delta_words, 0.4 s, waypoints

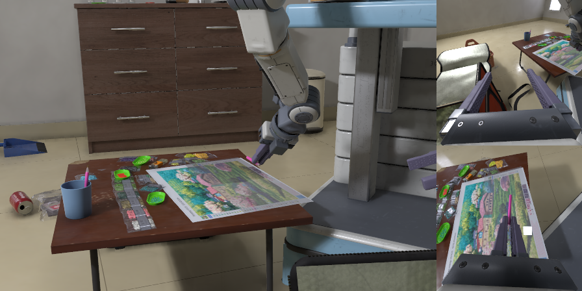R 97 334 1135, -32 68 66, 95 24 21, 6. L 312 229 698, -93 33 14, 14 -1 99, 80. Camera 411, 0 25 97, 100 1 0

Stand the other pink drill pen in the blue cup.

R left 82 up 29 near 47 tipnear 18 cw 13 tipleft 19 close 1
